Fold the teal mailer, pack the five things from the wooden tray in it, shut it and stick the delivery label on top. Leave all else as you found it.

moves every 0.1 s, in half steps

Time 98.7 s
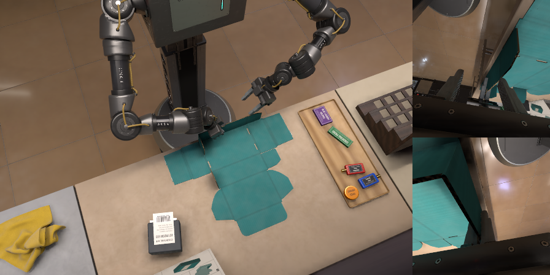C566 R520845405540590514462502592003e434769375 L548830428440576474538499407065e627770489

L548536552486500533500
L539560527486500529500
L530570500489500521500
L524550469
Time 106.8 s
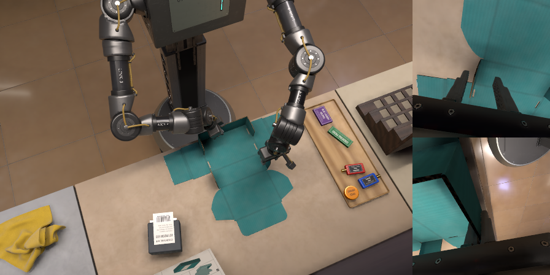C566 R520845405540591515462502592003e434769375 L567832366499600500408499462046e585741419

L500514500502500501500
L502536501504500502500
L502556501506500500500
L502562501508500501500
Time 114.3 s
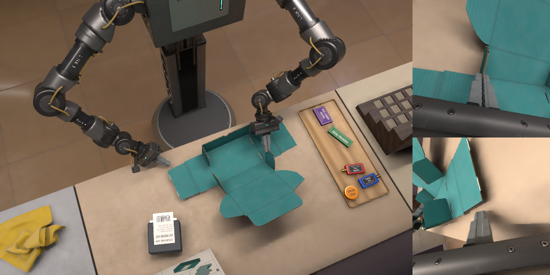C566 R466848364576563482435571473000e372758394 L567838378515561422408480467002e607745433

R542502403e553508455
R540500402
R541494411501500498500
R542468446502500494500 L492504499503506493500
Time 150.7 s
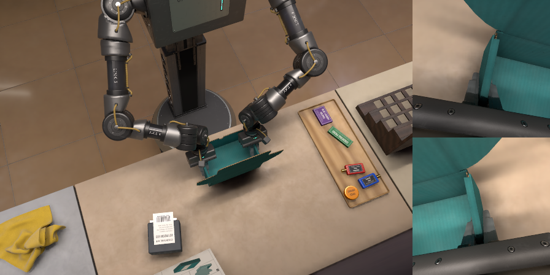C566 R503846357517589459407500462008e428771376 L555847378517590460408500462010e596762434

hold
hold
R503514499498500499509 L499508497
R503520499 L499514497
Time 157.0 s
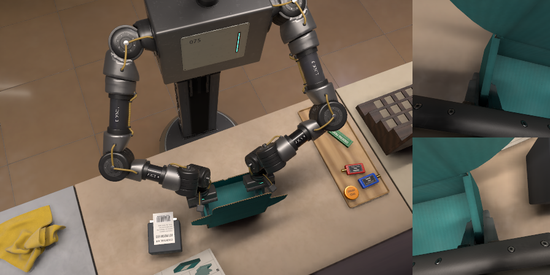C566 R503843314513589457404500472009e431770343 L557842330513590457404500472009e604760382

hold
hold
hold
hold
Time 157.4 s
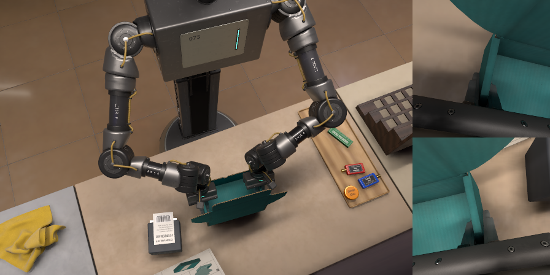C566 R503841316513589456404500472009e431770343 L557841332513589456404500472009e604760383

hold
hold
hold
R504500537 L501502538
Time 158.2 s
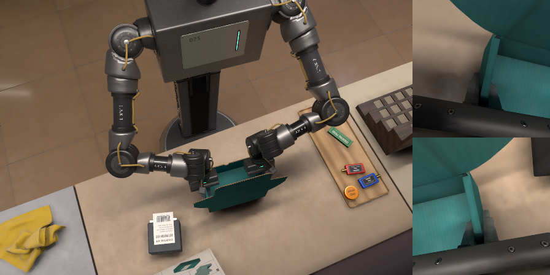C566 R504843332513589456404500472009e434774346 L558843348513589456404500471009e609764388

R508508571500498500500e542496493 L507510571500500500500e508502507
R504516543e522498496 L504516545e504498501
R501520517502498501525 L501520517500500500525
R499516504 L499514502
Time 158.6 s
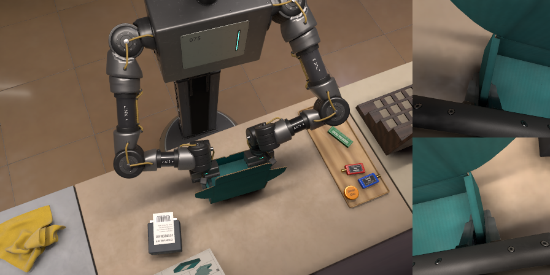C566 R505846339513589456404500471020e439775345 L559846355513589456404500471016e610765389

L500506500
hold
hold
R500502500
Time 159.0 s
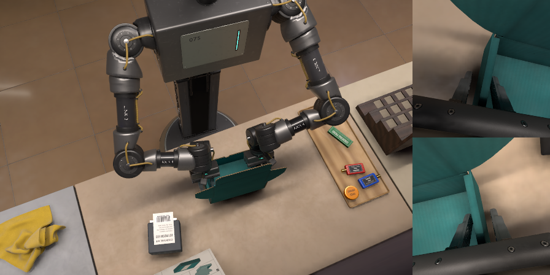C566 R505846339513589457404500471034e439774345 L559846356513589457404500471034e610765389

hold
hold
hold
R504466501500500485513e473472480 L494468498494500513513
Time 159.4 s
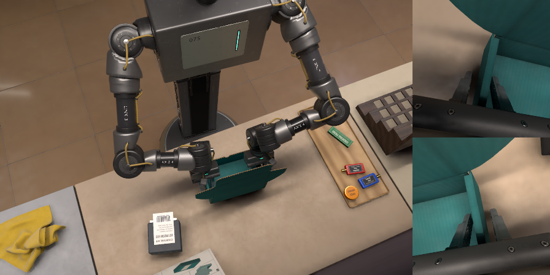C566 R505846340514589457404501471034e439774345 L559846356512589457404499471034e610765389

R506434502505500468520e432454476 L490434497490500528520
R499422502512500453500e361472505 L498420499487500546500e621488592
R485428500516500444500e312490545 L512428510486500556516e644514657
R464428496517506436500 L545432524489502551500e641500672
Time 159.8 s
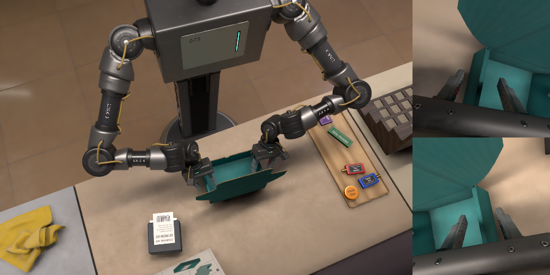C566 R504832339541584465409533474054e417769346 L559832356485585450410467471063e629763405

R445424490513512435494 L569436541495504538512e616462644
R424430488508522436500 L590450562509508519500
R409434484508530436490 L608464581522510504504
R409438484511532441500 L614480594525508493500
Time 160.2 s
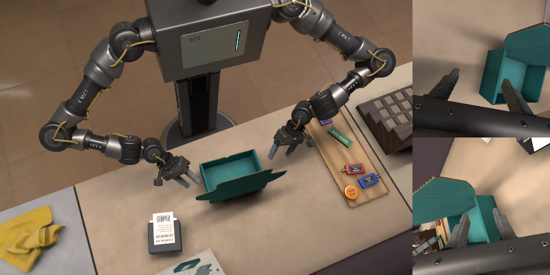C566 R489819337567564462429570491044e382764364 L578823369474587457412460473079e649752428

R419440485518530447500 L616494603523504486500
R458450486535522458500 L617506607518500482500
R498460485553512469500 L618512609512498479500
R523468484562504479500 L615516606511496478500
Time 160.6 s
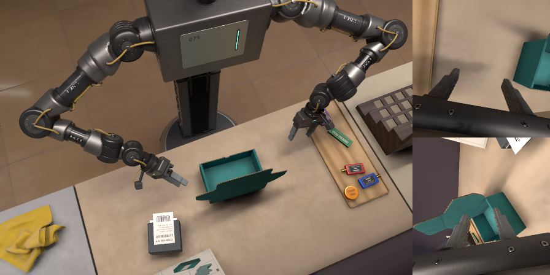C566 R483809335578555469449584521044e370754371 L600823391485593467408474469079e657741447

R526470483568502482500 L615516604511496478500
R526468483568502482500 L611514605511494478500
R525466484568500482500 L610512609511494478500
R525464486566500482500 L610512609511496478500
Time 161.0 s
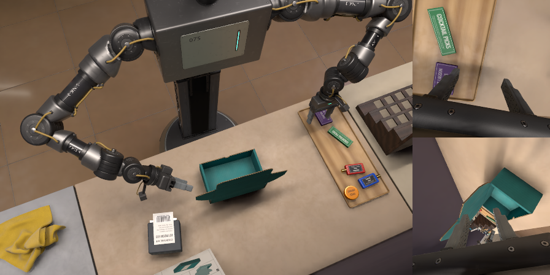C566 R489803331584554494459571558044e375750363 L622826412500596473407490465079e660730469

R525462484566502482500 L606512602511496478500
R528462483568502480500 L574508569
R528462481566500482500e534506468 L531502528502498494500
R526462481566500482500e536510471 L505500504501500498500
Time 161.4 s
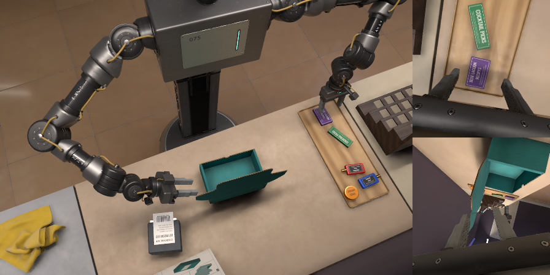C566 R494795328590541515467542585044e381751356 L634827424508597477407499463079e658721481

R527458479566500480500e539516474
R526458481566502480500
R524460482561502482500
R516474488543500488500
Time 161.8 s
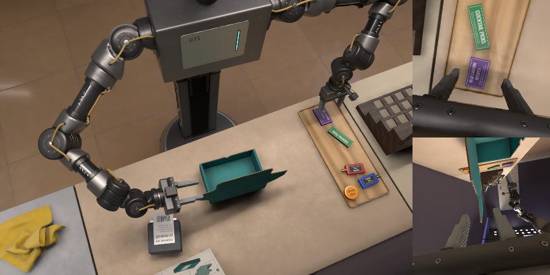C566 R499787324594520528471505596044e388755352 L634827424509597477407500463079e658721481

R508488494 L499500502
hold
hold
hold
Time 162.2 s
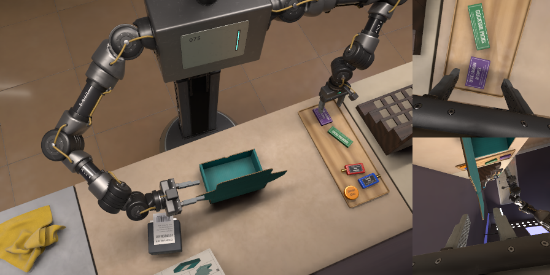C566 R500787324594517529471501596044e390757352 L634827424509597477407500463079e658721481

hold
R499498502
hold
hold
hold
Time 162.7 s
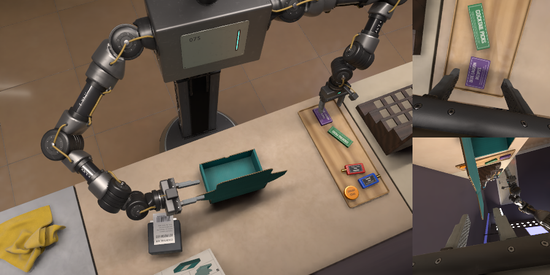C566 R500786324594517529471501596044e390756352 L634827424509597477407500463079e658721481

L500540500
L500582500
L500606500
L502598501
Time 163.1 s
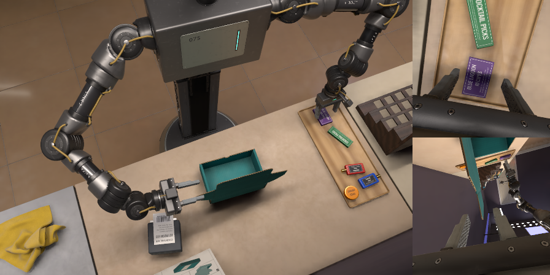C566 R500786324594517529471501596044e390756352 L634843424509597477407500463079e659729476

L501568502e498540470
L499532502
L498508499
hold
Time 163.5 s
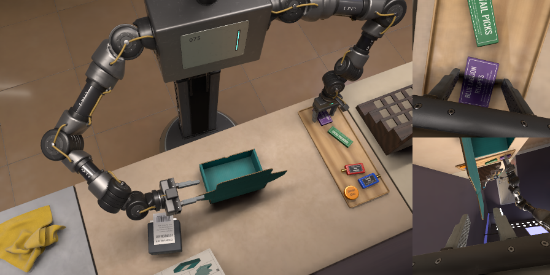C566 R499786324594517529471501596044e390757352 L634850424509597477407500463079e658734472

hold
L502500501500500500460
L502500501500500500460
L500500500500500500460
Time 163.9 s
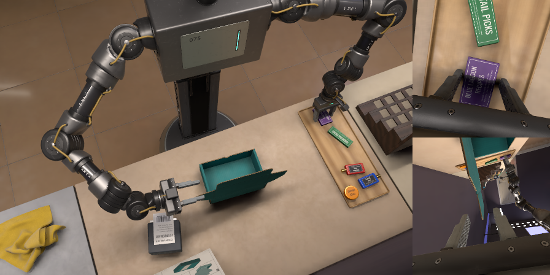C566 R500786324594517529471501596044e390757352 L634850424509597477407500463062e658734472

L500500500500500500460
L500500500500500500460
L500500500500500500490
L500500500500500500490
L500500500500500500490
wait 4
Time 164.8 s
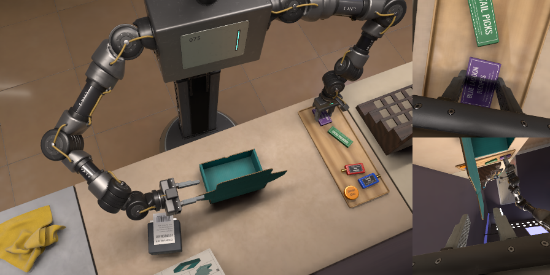C566 R500786324594517529471501596044e390757352 L634850424509597477407500463054e658734472

L500456500
L495416494
L465416471
L428446441500502500500
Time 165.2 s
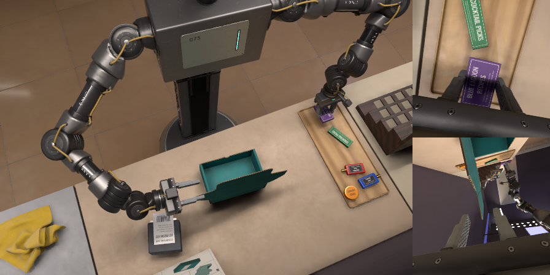C566 R500786324594517529471501596044e390757352 L630837421509597477407500463054e659728475

L403468418502504501500
L398478408502504501500
L394480405502504501500
L394480407501504498500e462560310
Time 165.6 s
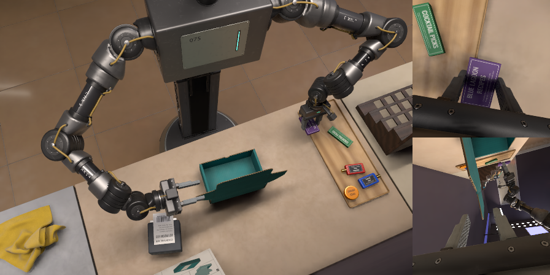C566 R500786324594517529471501596044e390757352 L610832403507597477406499466054e658741452

L390478405501506498500e442530285
L390476405e422490273
L393476404501504498500e402454278
L392478406501504498500e383430293
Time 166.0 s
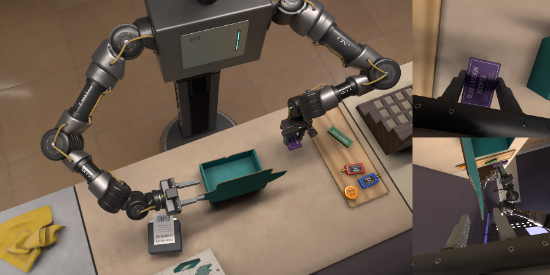C566 R500786324594517529471501596044e390756352 L589828384507597476405499469054e644741410

L392482414e374436330
L387484423500504500500e370454366
L379490436500502500500e362464387
L373496442e357478406
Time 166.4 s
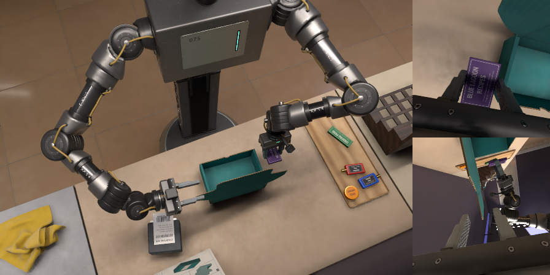C566 R500786324594517529471501596044e390757352 L566825369507597476404500470054e618731380

L371500444e359492428
L368502445e360492443
L368500445e362482453
L371498448e366484467
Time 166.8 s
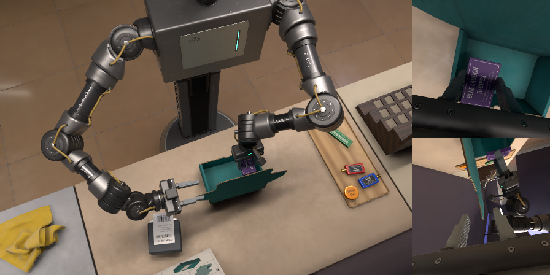C566 R500786324594517529471501596044e390757352 L540826357508597477405500470054e590728367

L370498447
L379500450
L420500468
L468500487
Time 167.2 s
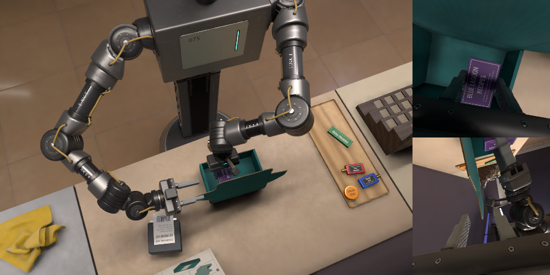C566 R499786324594517529471501596044e390757352 L520826349508597477405501470054e568728364

hold
hold
hold
hold
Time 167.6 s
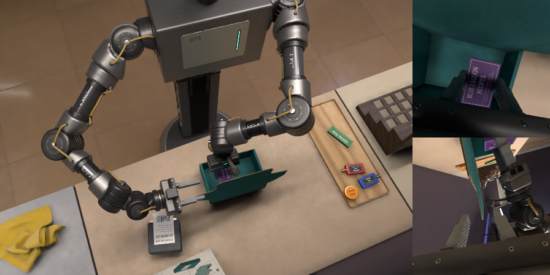C566 R500786324594517529471501596044e390757352 L521826349507597476404500470054e568728364

hold
L498498499
hold
hold
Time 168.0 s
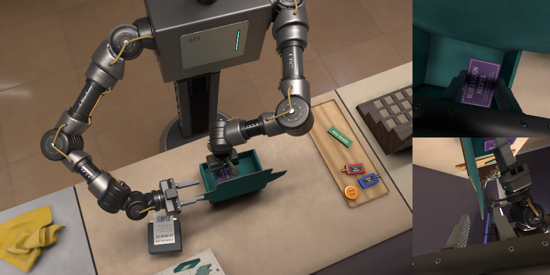C566 R499786324594517529471501596044e390757352 L520826348507597477404500470054e568728364

hold
hold
hold
L498544501
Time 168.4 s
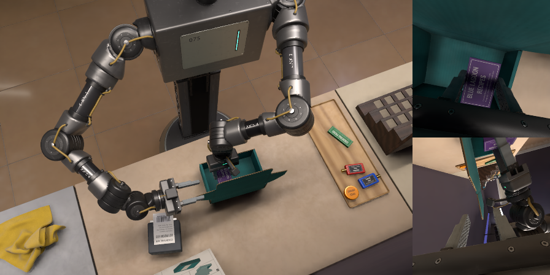C566 R499786324594517529471501596044e390757352 L520826348507597476404500470054e568728364

L497586503
L498612506e492594521
L497604503e497592524
L499576504e500568521
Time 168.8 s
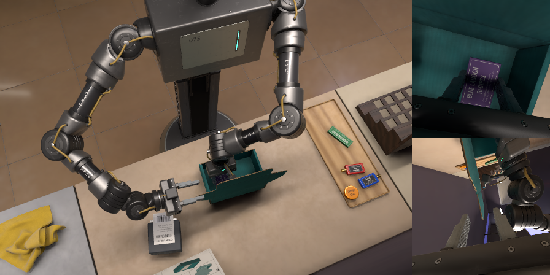C566 R500786324594517529471501596044e390757352 L520846349507597477405500470054e566744367

L499540502500502500514
L499514502
L499504502
hold
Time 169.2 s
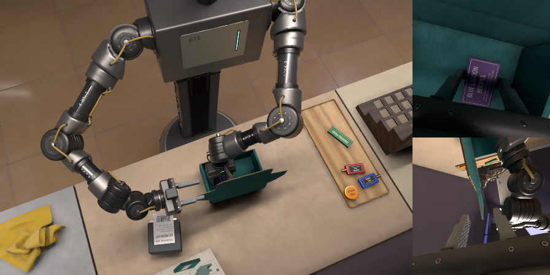C566 R499786324594517529471501596044e390757352 L520849349507597477404500471068e566748369

hold
hold
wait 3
L500454500
L500410500
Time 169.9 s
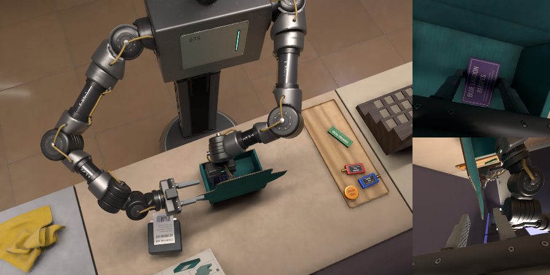C566 R500786324594517529471501596044e390757352 L520847349507597477404500471068e566747368

L502384501
L512392508500500500500e520420481
L556426523e550420485
L604468543e586446498
